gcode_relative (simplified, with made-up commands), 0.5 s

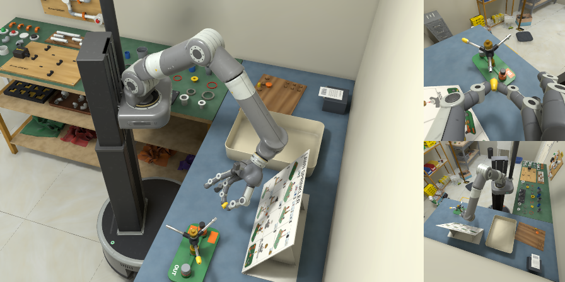R 396 -450 175, -58 -45 -68, -54 84 -10, 10, tips 0 -18 175, 30 98 176, 0 15 177, -30 95 176. Base. Camera 337 -1371 1413, 0 70 -71, 100 -1 0

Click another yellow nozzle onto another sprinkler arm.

G91 G1 X-10.7 Y-18.8 Z-15.2 A0.0 B0.0 C0.0 S0.0
